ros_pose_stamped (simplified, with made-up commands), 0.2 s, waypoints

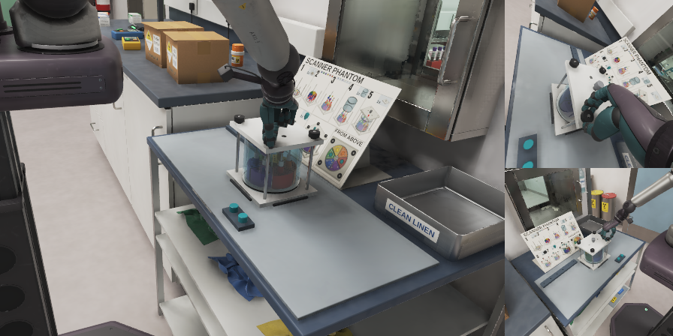R 463 -37 957, 2 5 -100, 55 83 5, 17, tips 8 28 123, 25 59 125, 6 62 126, -10 43 56, -22 42 51. Base. Camera 48 -814 1317, 39 81 -44, 91 -41 6
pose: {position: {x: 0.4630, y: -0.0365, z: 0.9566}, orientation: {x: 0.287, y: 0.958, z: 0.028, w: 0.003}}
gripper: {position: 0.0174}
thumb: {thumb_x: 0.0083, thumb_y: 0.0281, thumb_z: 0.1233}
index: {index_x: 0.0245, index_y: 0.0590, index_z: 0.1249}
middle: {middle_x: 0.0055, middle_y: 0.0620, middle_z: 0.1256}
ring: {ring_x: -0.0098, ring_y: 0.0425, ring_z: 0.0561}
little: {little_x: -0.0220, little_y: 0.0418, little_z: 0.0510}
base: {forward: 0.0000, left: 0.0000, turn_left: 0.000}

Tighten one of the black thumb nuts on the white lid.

pose: {position: {x: 0.4639, y: -0.0370, z: 0.9571}, orientation: {x: 0.395, y: 0.918, z: 0.026, w: 0.007}}
gripper: {position: 0.0024}
thumb: {thumb_x: 0.0233, thumb_y: 0.0560, thumb_z: 0.1133}
index: {index_x: 0.0217, index_y: 0.0477, index_z: 0.1207}
middle: {middle_x: 0.0053, middle_y: 0.0452, middle_z: 0.1176}
ring: {ring_x: -0.0099, ring_y: 0.0417, ring_z: 0.0569}
little: {little_x: -0.0214, little_y: 0.0411, little_z: 0.0513}
base: {forward: 0.0007, left: -0.0006, turn_left: 0.000}
